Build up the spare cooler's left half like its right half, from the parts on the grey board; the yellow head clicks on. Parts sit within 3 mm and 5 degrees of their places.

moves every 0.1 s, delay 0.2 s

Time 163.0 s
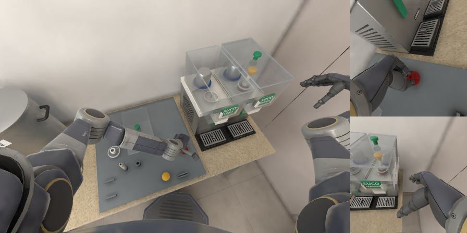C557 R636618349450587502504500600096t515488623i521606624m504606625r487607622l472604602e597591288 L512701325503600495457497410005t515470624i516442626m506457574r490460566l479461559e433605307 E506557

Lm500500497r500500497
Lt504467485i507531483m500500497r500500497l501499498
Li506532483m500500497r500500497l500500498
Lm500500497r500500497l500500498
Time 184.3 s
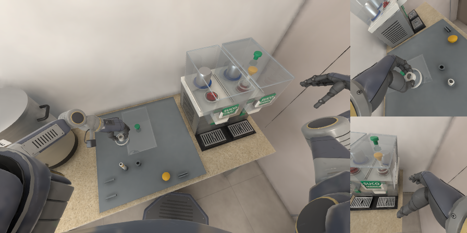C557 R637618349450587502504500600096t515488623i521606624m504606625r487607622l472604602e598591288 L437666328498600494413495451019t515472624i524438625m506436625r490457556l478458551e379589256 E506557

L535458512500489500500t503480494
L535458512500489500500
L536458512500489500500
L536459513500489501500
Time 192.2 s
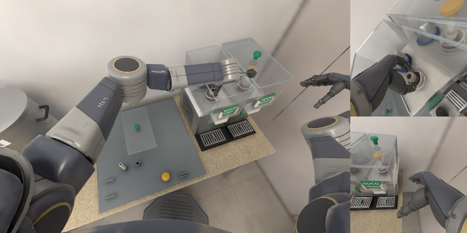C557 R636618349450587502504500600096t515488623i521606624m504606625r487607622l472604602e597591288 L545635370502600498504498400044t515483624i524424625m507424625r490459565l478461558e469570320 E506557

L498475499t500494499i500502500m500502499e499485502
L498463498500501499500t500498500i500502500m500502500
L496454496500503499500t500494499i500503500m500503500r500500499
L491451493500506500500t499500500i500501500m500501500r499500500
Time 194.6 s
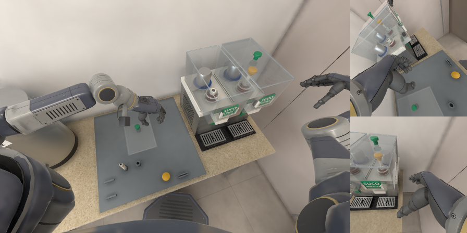C557 R637618349450587502504500600096t515488623i521606624m504606625r487607622l472604602e598591288 L476634325498600495405496468034t515477624i524429625m506428625r491460566l479461559e384577286 E506557

L464534478499520501500
L464534477500520501500e496508478
L464534477500520500500e497506480
L464533477500520500500e498505483
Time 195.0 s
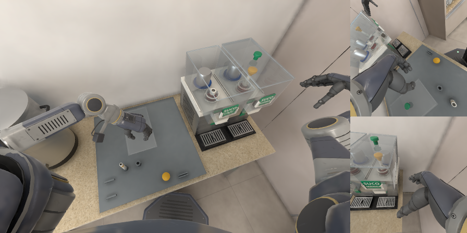C557 R637618349450587502504500600096t515488623i521606624m504606625r487607622l472604602e598591288 L460649316496600495400496497034t515477624i524429625m506428625r491460566l479461559e380584271 E506557

L464533477500520500500
L465533478500519501500
L468531479500518501500
L474527483499514500500
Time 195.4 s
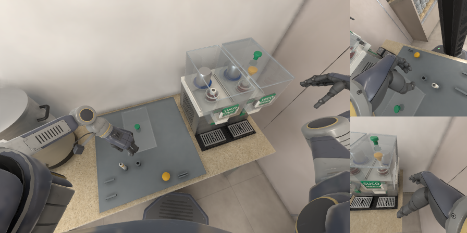C557 R637618349450587502504500600096t515488623i521606624m504606625r487607622l472604602e598591288 L444664306496600496404497526034t515477624i524429625m506428625r491460566l479461559e379586262 E506557

L481523488499510500500
L489516493500506500500
L495510496500503501500
L498505498e500499504
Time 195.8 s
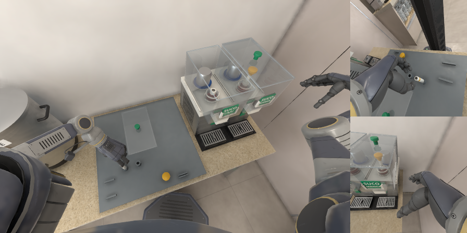C557 R637618349450587502504500600096t515488623i521606624m504606625r487607622l472604602e598591288 L434675300495600496410497544034t515477624i524429625m506428625r491460566l479461559e380589259 E506557

L500501499
hold
hold
hold
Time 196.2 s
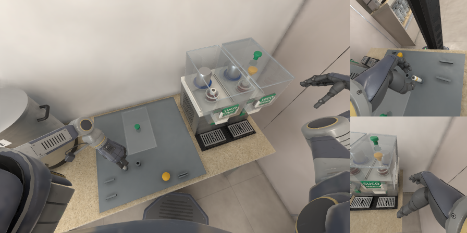C557 R637618349450587502504500600096t515488623i521606624m504606625r487607622l472604602e598591288 L433677300494600496411496545034t515477624i524429625m506428625r491460566l479461559e380590259 E506557

hold
L501500500
hold
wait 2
L500502498
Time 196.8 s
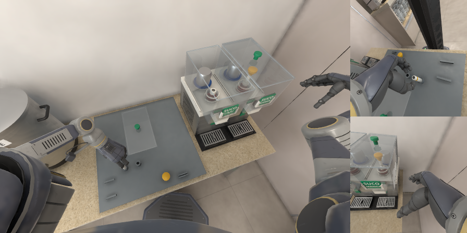C557 R637618349450587502504500600096t515488623i521606624m504606625r487607622l472604602e598591288 L434677300494600496411496545034t515477624i524429625m506428625r491460566l479461559e380590260 E506557

L501506498501500499500
L502511499
L502514499
L501516499
L501515499
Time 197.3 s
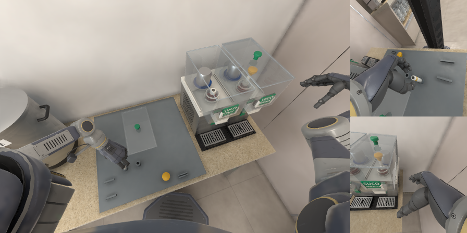C557 R637618349450587502504500600096t515488623i521606624m504606625r487607622l472604602e598591288 L434680300495600497411497545034t515477624i524429625m506428625r491460566l479461559e381592259 E506557

L501511499
L500507499
hold
hold
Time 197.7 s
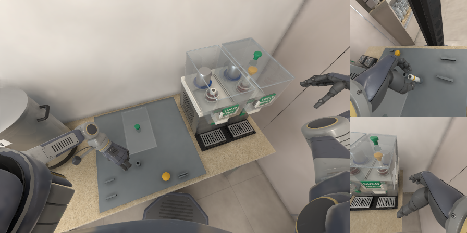C557 R637618349450587502504500600096t515488623i521606624m504606625r487607622l472604602e598591288 L435686300495600497411497545034t515477624i524429625m506428625r491460566l479461559e383595260 E506557

Lt500497500i500504500m500503500
Lt500496500m500504500
L500500499i500504500m500504500
Lt500497500i500505500m500504500
Lt500497500m500504500
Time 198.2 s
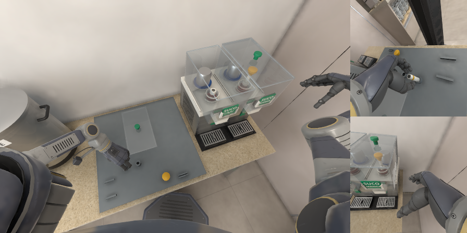C557 R637618349450587502504500600096t515488623i521606624m504606625r487607622l472604602e598591288 L435687300495600497411497545029t515475624i524432625m506431625r491460566l479461559e383596260 E506557

Lt500497500i500505500m500504500
Lt500497500i500505500m500504500
Lt500497500i500505500m500504500
Lt500497500i500505500m500504500
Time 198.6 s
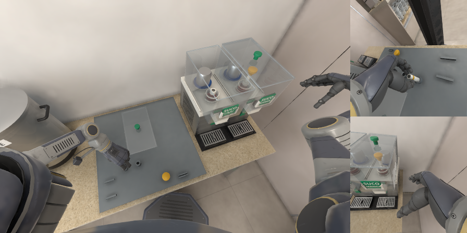C557 R637618349450587502504500600096t515488623i521606624m504606625r487607622l472604602e598591288 L435687300495600497411497545020t515471624i524437625m506436625r491460566l479461559e383596260 E506557

Lt500496500i500505500m500504500
Lt500496500i500505500m500504500
Lt500501500i500501500m500504500
Lm500505500
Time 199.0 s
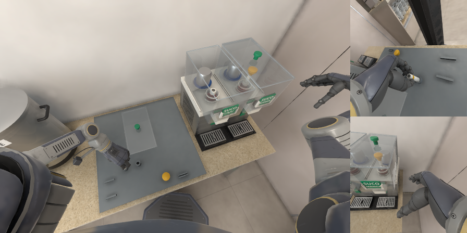C557 R637618349450587502504500600096t515488623i521606624m504606625r487607622l472604602e598591288 L435687300495600497411497545012t515468624i524443626m506441625r491460566l479461559e383596260 E506557

Lt501494499i499504499m500501500
Lt501486497i499507498m500502498r500500498l500500498
Lt501487497i499506498r500500497
Lt501488496i498507497m500504497l500500497
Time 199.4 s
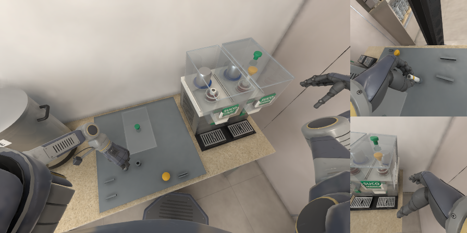C557 R637618349450587502504500600096t515488623i521606624m504606625r487607622l472604602e598591288 L435687300495600497411497545010t515470625i524444626m506444626r491460566l479461559e383596260 E506557

Lt502488496m500506497r500500497
Lr500500497l501499498
Ll501499498
Lt502487496i499508497r499500497l500499498
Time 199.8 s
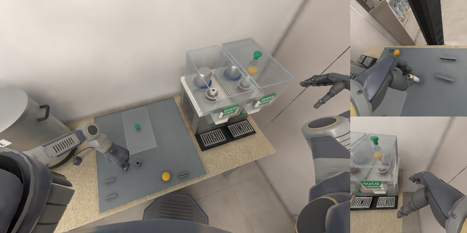C557 R637618349450587502504500600096t515488623i521606624m504606625r487607622l472604602e598591288 L435687300495600497411497545008t514467624i524445626m507443625r491460563l479460556e383596260 E506557

L499499499l500500498
L499495499t503487496r500499497l500500498
L500490499l500499498
L502481501500498500500e494489500
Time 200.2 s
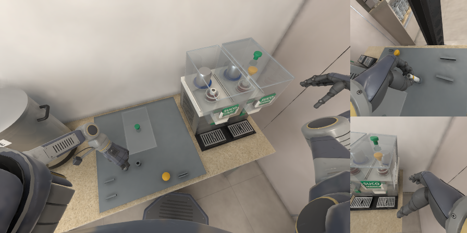C557 R637618349450587502504500600096t515488623i521606624m504606625r487607622l472604602e598591288 L435687300495600497411497545007t514466624i525445625m507443625r490460559l479459553e383596260 E506557

L506472503500496500500r499499499l500499499e492485498
L511463507500492500500e493485498
L517458510500487500500e493485498
L522455513500484500500r500499499l500500499e494486501
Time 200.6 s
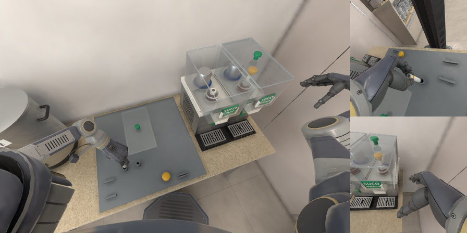C557 R637618349450587502504500600096t515488623i521606624m504606625r487607622l472604602e598591288 L437677301495600497409497541007t515466624i525445625m507443625r490459557l478458552e381592260 E506557

L526454516500483500500e495487505
L528455517500482500500t503485495i497508497m499507497r500499499e497488510
L528456518500482499500t503484495i497509497r500499499e498487514
L529456518500482499500t504483495
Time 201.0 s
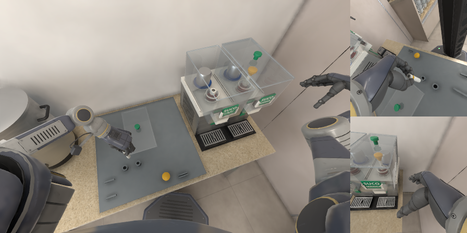C557 R637618349450587502504500600096t515488623i521606624m504606625r487607622l472604602e598591288 L447657307495600496402496518007t515466624i525445625m507443625r490458556l478458551e378585260 E506557

L529456518500482500500i498510496
L530457518500481500500
L530458519500481500500e504480530
L531458519500482499500e506477533
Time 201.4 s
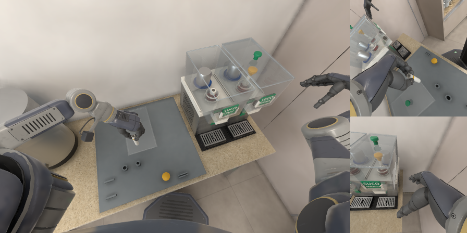C557 R637618349450587502504500600096t515488623i521606624m504606625r487607622l472604602e598591288 L460638316497600495400496491007t515466624i525445626m506443625r490457556l478458551e377579267 E506557

L531459519500482499500e510473536
L532460520500481500500
L533460521500481500500
L533461521500482500500
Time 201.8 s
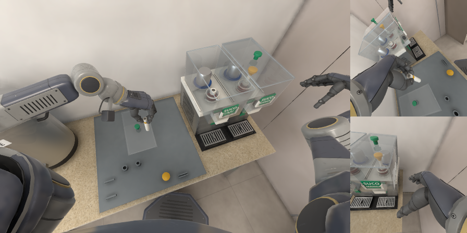C557 R637618349450587502504500600096t515488623i521606624m504606625r487607622l472604602e598591288 L474619324498600494407496464007t515466624i525445626m506443625r490457556l478458551e380568281 E506557

L533462521500482500500
L534463521500481499500e532467534
L536464522501481499500e537466532
L537466523501482500500e542468530
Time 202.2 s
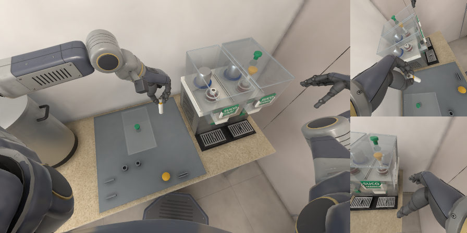C557 R637618349450587502504500600096t515488623i521606624m504606625r487607622l472604602e598591288 L489602334499600494420496440007t515466624i525445626m506443625r490457556l478458551e391555298 E506557

L538468524500482500500e544471526
L539471525500482499500e549475523
L540474525500482499500e552479520
L541479527501482500500e556490520
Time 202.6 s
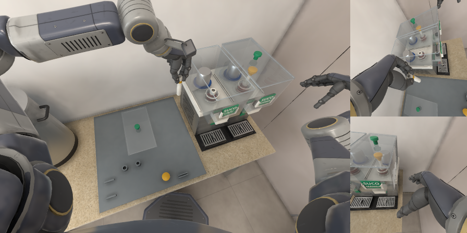C557 R636618349450587502504500600096t515488623i521606624m504606625r487607622l472604602e597591288 L506588345501600494439496421007t515466624i525445626m506443625r490457556l478458551e408540311 E506557

L542485528501482500500e559501519
L543496527500482500500
L542506527501482500500i496511496
L538518525501482500500
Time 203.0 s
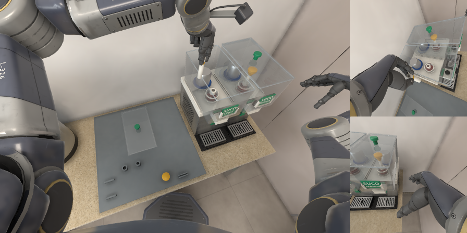C557 R636618349450587502504500600096t515488623i521606624m504606625r487607622l472604602e597591288 L525580357503600494463496407007t515466624i525445626m506443625r490457556l478458551e432535319 E506557

L532530522501482500500
L522540516501483500500e542519499
L514545510501486500500
L506544506501490500500
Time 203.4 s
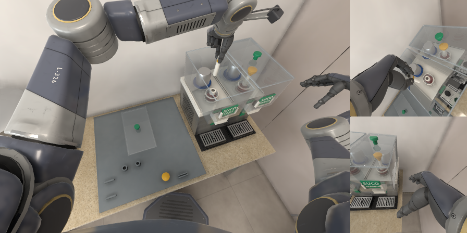C557 R636619349450587502504500600096t515488623i521606624m504606625r487607622l472604602e597591288 L542590367504600495490496401007t515466624i523444626m506443625r490457556l478458551e457540321 E506557

L501539502500494500500
L499527500
L498516498
L498506498
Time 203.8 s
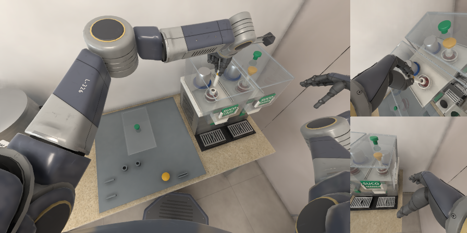C557 R636618349450587502504500600096t515488623i521606624m504606625r487607622l472604602e597591288 L545607370504600496503496400007t515466624i523444626m506443625r490457556l478458551e467549321 E506557

hold
hold
hold
hold
L497499499
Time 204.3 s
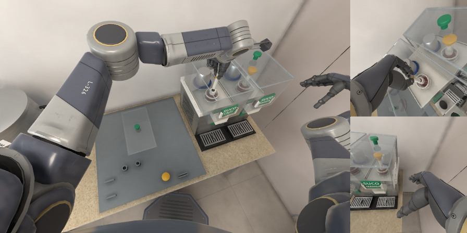C557 R636618349450587502504500600096t515488623i521606624m504606625r487607622l472604602e597591288 L545610370504600496503496400007t515466624i523444626m506443625r490457556l478458551e467551321 E506557

hold
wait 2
L499500498
L499501498501500499500
L498502499
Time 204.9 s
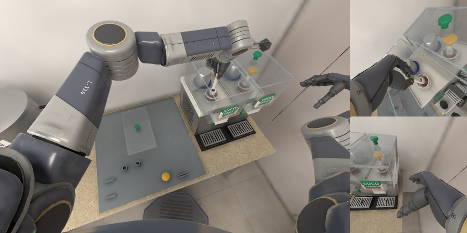C557 R636618349450587502504500600096t515488623i521606624m504606625r487607622l472604602e597591288 L545610370504600496503496400007t515466624i523444626m506443625r490457556l478458551e467551321 E506557

L497503500501500499500e500500500
L498505499501500498500
L499505499
L499505499500500499500
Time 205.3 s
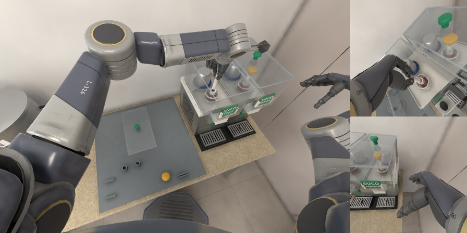C557 R636618349450587502504500600096t515488623i521606624m504606625r487607622l472604602e597591288 L545611370506600497503497400007t515466624i523444626m506443625r490457556l478458551e466551321 E506557

L498504499
L498505498
L498505498
L499505499
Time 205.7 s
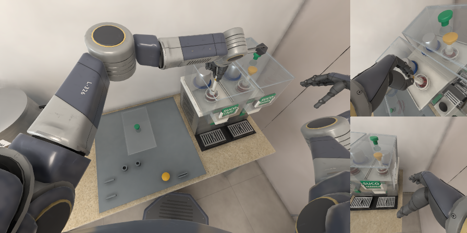C557 R636618349450587502504500600096t515488623i521606624m504606625r487607622l472604602e597591288 L545614370507600497503497400007t515466624i523444626m506443625r490457556l478458551e466552322 E506557

L498506499
L499508498
L499500499500500500500
L499499498t502484495i498512495m500506498
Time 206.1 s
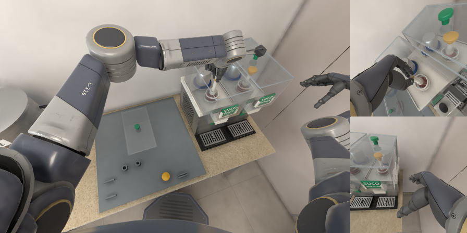C557 R636618349450587502504500600096t515488623i521606624m504606625r487607622l472604602e597591288 L545615371508600498503498400007t515466624i523444626m506443625r490457556l478458551e466553322 E506557

hold
hold
hold
L498500498
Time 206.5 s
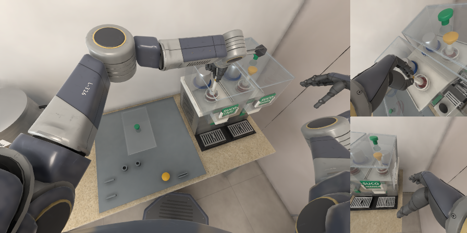C557 R636618349450587502504500600096t515488623i521606624m504606625r487607622l472604602e597591288 L545615370507600498503498400007t514466624i524445626m507443625r490457556l478458551e466553321 E506557

hold
L498499498
L498498498t504484494i497510496
L498497499500500499500
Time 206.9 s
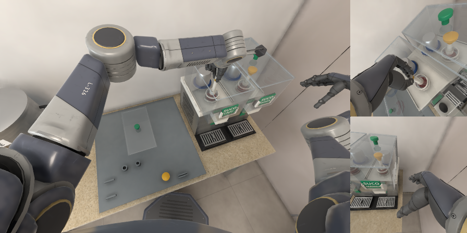C557 R636618349450587502504500600096t515488623i521606624m504606625r487607622l472604602e597591288 L545615371507600498503498400007t514466624i524445625m507443625r490457556l478458551e466553322 E506557

L498497499
L497499498
L497501498501500500500
L498503498
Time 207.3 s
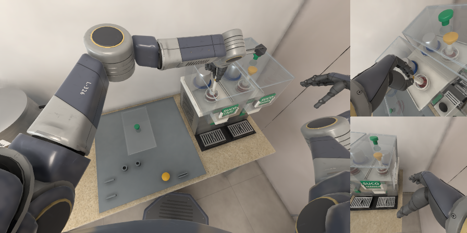C557 R636618349450587502504500600096t515488623i521606624m504606625r487607622l472604602e597591288 L544614370508600498503498400007t514466624i524445626m507443625r490457556l478458551e465553322 E506557

L499505499
L499506499
L499499499
L498499498
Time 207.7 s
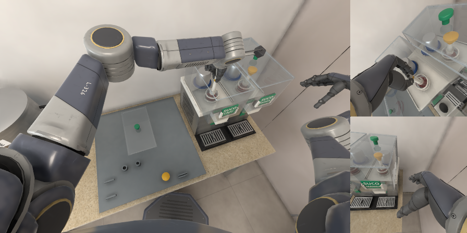C557 R636618349450587502504500600096t515488623i521606624m504606625r487607622l472604602e597591288 L544615371508600499503499400007t514466624i524445626m507443625r490457556l478458551e465553322 E506557

hold
hold
hold
hold
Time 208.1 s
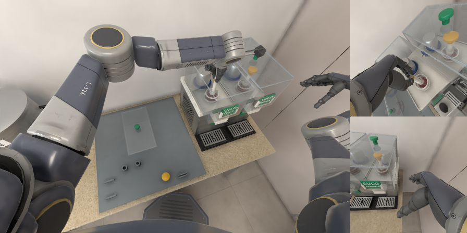C557 R636618349450587502504500600096t515488623i521606624m504606625r487607622l472604602e597591288 L544615370508600499503499400007t514466624i524445626m507443625r490457556l478458551e464553322 E506557

L499498499t505484495
L499495499
L499492499502500500500
L498490499503500500500
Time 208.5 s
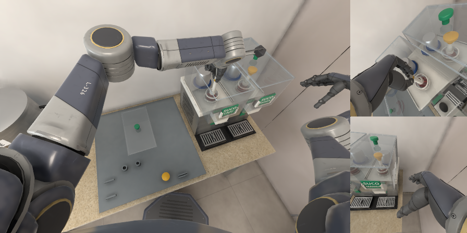C557 R636618349450587502504500600096t515488623i521606624m504606625r487607622l472604602e597591288 L544614370508600499503498400007t515466624i524445626m507443625r490457556l478458551e465553322 E506557

L498490500503500500500
L499492500502500500500
hold
hold
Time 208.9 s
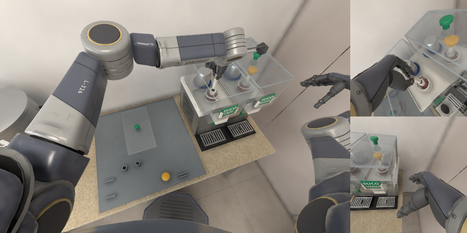C557 R636618349450587502504500600096t515488623i521606624m504606625r487607622l472604602e597591288 L544611371508600502503502400007t515466624i524445626m507443625r490457556l478458551e464552322 E506557

hold
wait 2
L498501498
L498503498
L498504498
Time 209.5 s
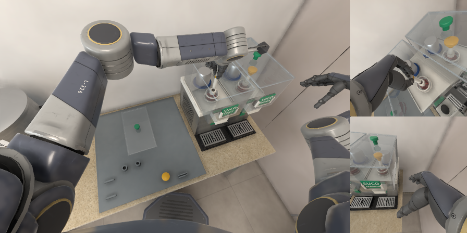C557 R636618349450587502504500600096t515488623i521606624m504606625r487607622l472604602e597591288 L544611371508600503503502400007t515466624i524445626m507443625r490457556l478458551e464551322 E506557

L498504498501500500500
L499505498
L499505498
L498505499
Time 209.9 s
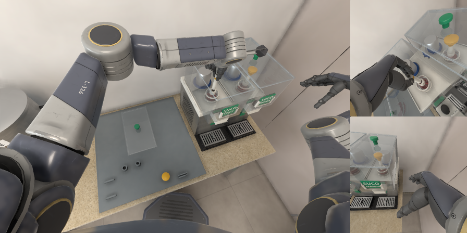C557 R636618349450587502504500600096t515488623i521606624m504606625r487607622l472604602e597591288 L544613370507600503503503400007t515466624i524445626m507443625r490457556l478458551e464552322 E506557

L498505499
L498505499
L499505499
L499505499
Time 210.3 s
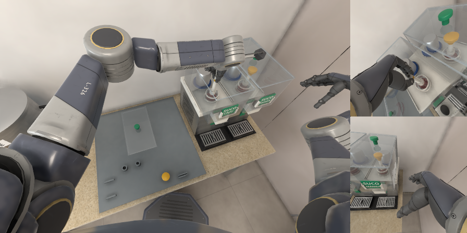C557 R636618349450587502504500600096t515488623i521606624m504606625r487607622l472604602e597591288 L544615370507600503503503400007t515466624i524445626m507443625r490457556l478458551e464554322 E506557

L499505498
L498504498e505500500
L498504498
L499504499500500500500
